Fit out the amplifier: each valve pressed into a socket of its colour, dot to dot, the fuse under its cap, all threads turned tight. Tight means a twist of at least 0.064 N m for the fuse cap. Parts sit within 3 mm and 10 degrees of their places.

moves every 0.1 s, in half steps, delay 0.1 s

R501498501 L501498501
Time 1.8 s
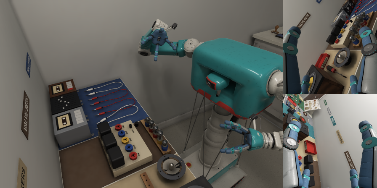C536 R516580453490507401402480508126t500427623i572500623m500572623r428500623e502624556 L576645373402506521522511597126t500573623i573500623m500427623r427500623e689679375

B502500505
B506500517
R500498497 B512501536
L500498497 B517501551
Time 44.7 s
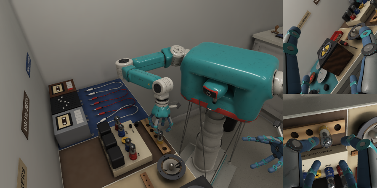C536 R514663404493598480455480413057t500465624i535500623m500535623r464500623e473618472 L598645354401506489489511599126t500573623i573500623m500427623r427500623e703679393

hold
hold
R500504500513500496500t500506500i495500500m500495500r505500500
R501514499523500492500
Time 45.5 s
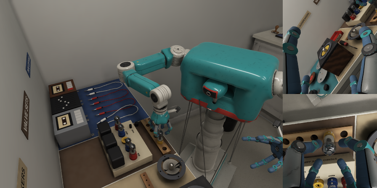C536 R514669405500600499454500411042t500473624i529500623m500529623r470500623e476620466 L598645354401506489489511599126t500573623i573500623m500427623r427500623e703679393

R501520501t500506500i495500500m500495500r505500500
R501512501t500506500i495500500m500495500r505500500
Rt500506500i495500500m500495500r505500500
Rt500506500i495500500m500495500r505500500
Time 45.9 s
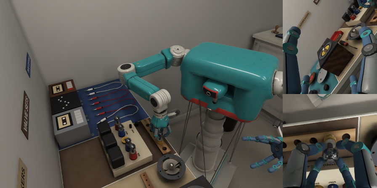C536 R514673405500600500454500411029t500480624i524500623m500524623r476500623e476623466 L598645354401506489489511599126t500573623i573500623m500427623r427500623e703679393

R500498500t500501499i495500500m500500499r505500500
Ri494500500r505500500
R500496500t500508497i492500497m500491497r508500497
R501476501t500521490i476500486m500473487r524500487
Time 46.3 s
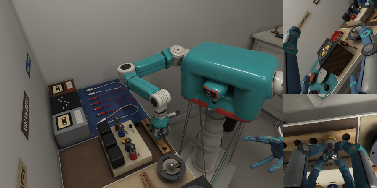C536 R514673405500600500454500411028t500482623i520500624m500523623r480500624e476623466 L598645354401506489489511599126t500573623i573500623m500427623r427500623e703679393

R496456501500498500500t500529481i464500471m500461473r536500472
R476442498499490501500t500531477i461500467m500458467r540500467
R453440498499478501500r539500467
R428448494500468500500i463500470
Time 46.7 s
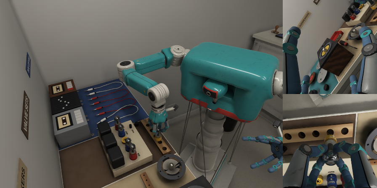C536 R511664404500600500459500409024t500485623i517500622m500522623r481500623e476619467 L598645354401506489489511599126t500573623i573500623m500427623r427500623e703679393

R412460492500460500500t500529479
R403470491500458500500
R401480492500458500500
R404486492499460501500
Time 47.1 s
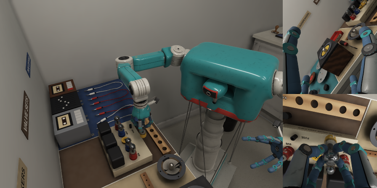C536 R491656403501600500487500401024t500485623i517500622m500522623r481500623e473614472 L598645354401506489489511599126t500573623i573500623m500427623r427500623e703679393

R410490492499464501500
R431494494500472500500
R452498496501480501500
R476498498500490503500
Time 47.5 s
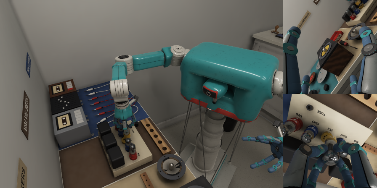C536 R473655401501600500512500401024t500485623i517500622m500522623r481500623e473613473 L598645354401506489489511599126t500573623i573500623m500427623r427500623e703679393

hold
hold
hold
R501506504497498500500
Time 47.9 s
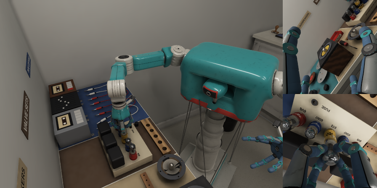C536 R471655401500600500514500401024t500485623i517500622m500522623r481500623e473613472 L598645354401506489489511599126t500573623i573500623m500427623r427500623e703679393

R501514507496496501500
R501512507e495502513
R501510501e498500507
R501508499
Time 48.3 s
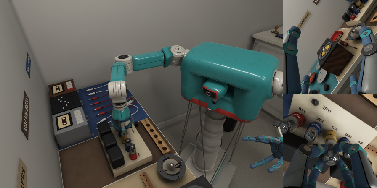C536 R471658402499600498516498401024t500485623i517500622m500522623r481500623e472614475 L598645354401506489489511599126t500573623i573500623m500427623r427500623e703679392

R501508501i463501470m499458467r539501466
R501510501i463501470m499458467r539501466
R501510501i463501470m499458467r539501466
Ri463501470m499458467r539501466
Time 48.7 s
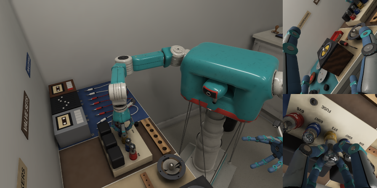C536 R471660402499600499516499401024t500485623i517500622m500522623r481500622e472615475 L598645354401506489489511599126t500573623i573500623m500427623r427500623e703679392

Ri463501470m499458467r539501467
Ri463502470m499458467r539501466
Ri463502470m499458467r539501466
R500498500i463502470m499458467r539502466
R500504500i463502470m499458467r539502466
R501512501i463502470m499458467r539502466
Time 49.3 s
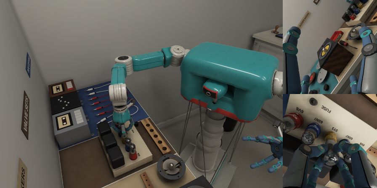C536 R471661402499600499516499401024t500485623i517500622m500522623r481500622e472615475 L598645354401506489489511599126t500573623i573500623m500427623r427500623e703679392

R501516501i463502470m499458467r539502466
R500524500i463502471m499458468r539502467
R500528500i463502471m499459468r539502467
R499532501t500529478i463500469r538500469
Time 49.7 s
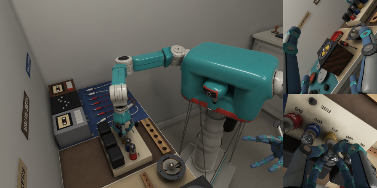C536 R471662402499600498516498401023t500485622i517500622m500522623r481500622e472616475 L598644355401506489489511599126t500573623i573500623m500427623r427500623e703679392

R499532499
hold
hold
R499516499
R499504499
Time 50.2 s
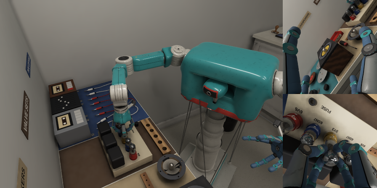C536 R471662402499600498516498401023t500485622i517500622m500522622r481500622e472616475 L598645355401506489489511599126t500573623i573500623m500427623r427500623e703679392

R499496499
R499490499
R499488499
hold
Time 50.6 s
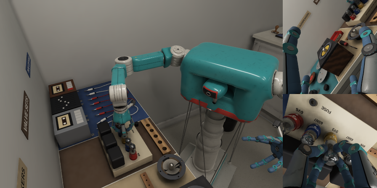C536 R471662402499600499516499401023t500485622i517500622m500522622r481500622e472616475 L598645354401506489489511599126t500573623i573500623m500427623r427500623e703679392

hold
R499494499t500516491i478500488m500476488r523500488
R499496499t500500499i499500500m500499500r501500500
R499498499t500499500i501500500m500501500r499500500
Rt500498500i502500500m500502500r498500500
Rt500498499i502500499m500503499r497500499
Rt500492500i506500500m500506500r494500500
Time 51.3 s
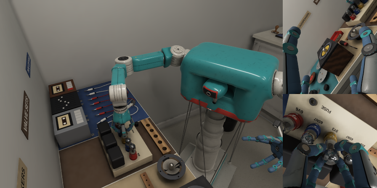C536 R471662402499600498516499401029t500482623i521500623m500524623r479500623e472616475 L598645354401506489489511599126t500573623i573500623m500427623r427500623e703679392

Rt500495500i502500500m500501500r499500500
R501484501t500499500i500500501m500497500r502500500
R501464501t500502500i498500500m500494500r503500500
R510454516494506503500i498500500m500496500
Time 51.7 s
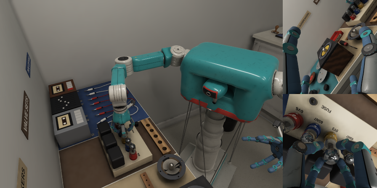C536 R471661402499600499516499401036t500476623i524500623m500526623r476500623e472615475 L598645354401506489489511599126t500573623i573500623m500427623r427500623e703679392

R520454536487514507500
R531476559479522512500
R541508574474528514500e481496604
R546526580477530511500r499500500
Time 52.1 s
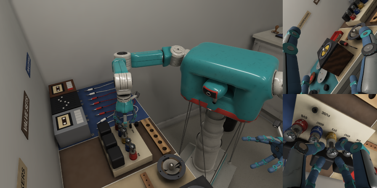C536 R476653411491599487504487401031t500478623i522500623m500522623r478500623e468612492 L598645354401506489489511599126t500573623i573500623m500427623r427500623e703679392

R549532580484528507500
R548534576494526500500
R545536576504524493500
R544538575512522486500
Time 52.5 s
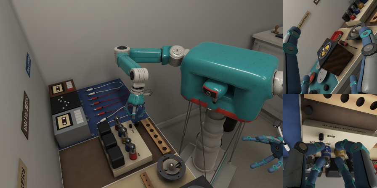C536 R485660426484597480486477404031t500478623i522500623m500522623r478500623e468612504 L598645354401506489489511599126t500573623i573500623m500427623r427500623e703679393

R542542573517522481500
R534546559519516482500
R525554543517512483500
R514550523514506486500
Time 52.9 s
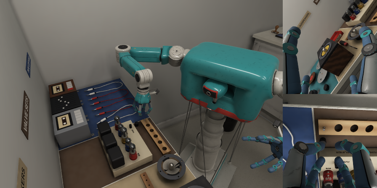C536 R494670441493599492469490405031t500478623i522500623m500522623r477500623e468615512 L598645354401506489489511599126t500573623i573500623m500427623r427500623e703679393

R505540509509502492500
R501524501504500496500
hold
hold
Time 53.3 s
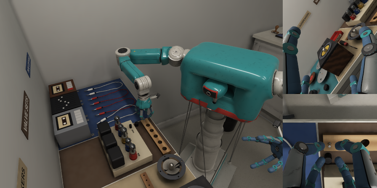C536 R496679444500600500466500406031t500478623i522500623m500522623r477500623e468619511 L598645354401506489489511599126t500573623i573500623m500427623r427500623e703679393

hold
hold
R501510501t500504500i496500500m500496500r504500500
R503524503
R503526503t500504500i495500500
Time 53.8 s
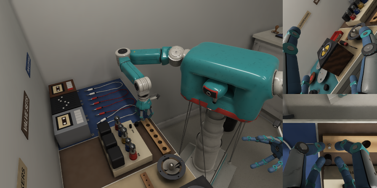C536 R496681444500600500466500406027t500480623i521500623m500521623r479500623e468620511 L598645354401506489489511599126t500573623i573500623m500427623r427500623e703679393

R501522501t500504500i495500500m500496500r504500500e500506497
R500514500t500504500i495500500m500496500r504500500
R500506500t500504500i495500500m500496500r504500500
Rt500504500i495500500m500496500r504500500
